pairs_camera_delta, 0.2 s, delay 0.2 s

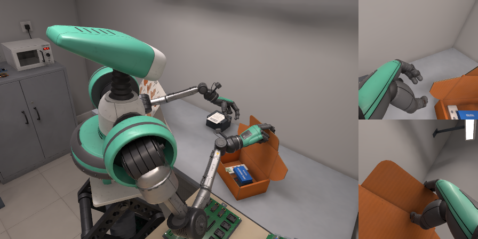R 377 78 1021, 84 29 47, 48 -79 -38, 43, tips 16 29 124, 23 95 125, 6 80 125, -9 40 59, -21 39 53. L 280 -7 1229, 32 94 -10, -85 24 -47, 36, tips 15 -22 124, 24 -72 125, 6 -72 125, -10 -40 66, -21 -39 60. Base. Camera 843, 5 -84 -54

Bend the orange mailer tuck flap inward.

R: position x=-6 y=+13 z=+7 rotation rx=+1.2 ry=+4.6 rz=-6.9 grip=-8 thumb thumb_x=+0 thumb_y=+7 thumb_z=-2 index index_x=+0 index_y=-5 index_z=+1 middle middle_x=+0 middle_y=-4 middle_z=+0 ring ring_x=-1 ring_y=+1 ring_z=+5 little little_x=+0 little_y=+0 little_z=+4 | L: position x=+2 y=+0 z=+1 rotation rx=+0.0 ry=-0.1 rz=+0.1 grip=+1 thumb thumb_x=+0 thumb_y=+0 thumb_z=+0 index index_x=+0 index_y=+1 index_z=+0 middle middle_x=+0 middle_y=+0 middle_z=+0 ring ring_x=+0 ring_y=+0 ring_z=+0 little little_x=+1 little_y=+0 little_z=-1 | base forward=+0 left=+0 turn_left=+0.0
